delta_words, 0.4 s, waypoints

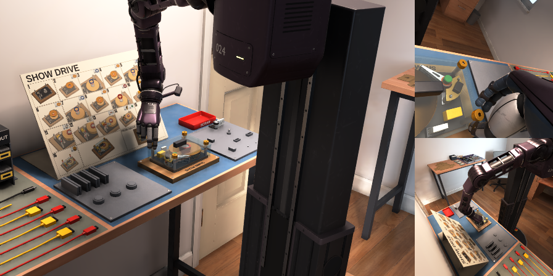R -119 679 1438, -1 100 0, 1 0 -100, 21, tips 13 22 104, 20 56 106, 5 56 105, -8 34 54, -18 33 48. Base. Camera 754, 2 41 91, 100 -6 0

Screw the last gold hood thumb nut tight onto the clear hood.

R right 1 ccw 58 tipright 1 close 1t500500500i500500500m500499500r500500501l500500501 B500500500
